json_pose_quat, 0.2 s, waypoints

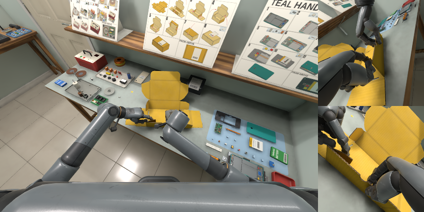R 439 -58 850, -8 -2 -100, 99 7 -8, 0, tips 16 38 123, 24 52 124, 6 51 122, -13 49 120. L 461 103 837, 8 -24 -97, -29 92 -25, 0, tips 35 -77 94, 29 -109 121, 6 -41 65, -13 -38 60. Base. Head 0 54. Camera 119 0 1470, 58 0 -81, 0 -100 0
{"right": {"position": [0.439, -0.058, 0.850], "rotation": [0.021, -0.683, -0.730, 0.033], "gripper": 0.000, "thumb": [0.016, 0.038, 0.123], "index": [0.024, 0.052, 0.124], "middle": [0.006, 0.051, 0.122], "ring": [-0.013, 0.049, 0.120]}, "left": {"position": [0.461, 0.103, 0.837], "rotation": [0.019, -0.149, 0.980, -0.127], "gripper": 0.000, "thumb": [0.035, -0.077, 0.094], "index": [0.029, -0.109, 0.121], "middle": [0.006, -0.041, 0.065], "ring": [-0.013, -0.038, 0.060]}, "base": [0.000, 0.000, 0.000], "head": [0.000, 0.949]}

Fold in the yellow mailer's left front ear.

{"right": {"position": [0.437, -0.058, 0.834], "rotation": [0.026, -0.682, -0.730, 0.039], "thumb": [0.023, 0.075, 0.103], "index": [0.022, 0.031, 0.113], "middle": [0.006, 0.044, 0.118], "ring": [-0.013, 0.045, 0.119]}, "left": {"position": [0.457, 0.098, 0.836], "rotation": [0.019, -0.149, 0.980, -0.128], "thumb": [0.036, -0.078, 0.095], "index": [0.029, -0.111, 0.120], "ring": [-0.013, -0.037, 0.060]}}
